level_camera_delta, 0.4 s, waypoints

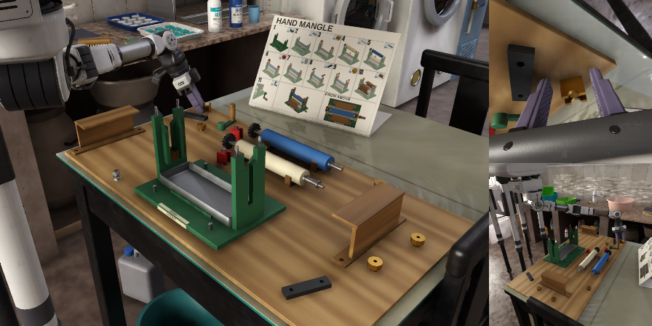R -143 581 1398, 44 90 3, -2 -2 100, 46. Base. Camera 609, 0 49 87, 100 0 0

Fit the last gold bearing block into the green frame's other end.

R500500500500500500460
